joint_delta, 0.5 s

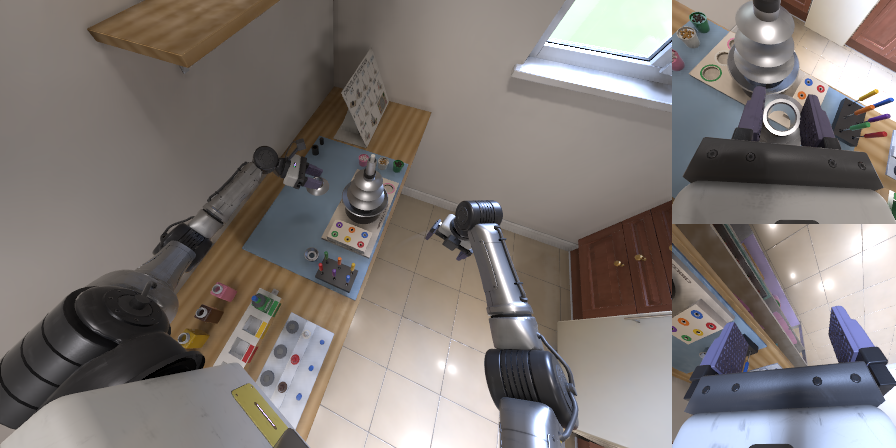R joints 58 5 -58 57 49 -93 41, 628 -45 1030, 0 0 -100, 0 -100 0, 94. L joints 11 41 2 86 95 -65 116, 541 402 1068, 55 -70 -46, -79 -62 0, 41. Torso joints 612. Base. Camera 209 41 1662, 36 30 -88, 64 -77 0

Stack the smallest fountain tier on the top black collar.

L627518444551457477658461 B500500500
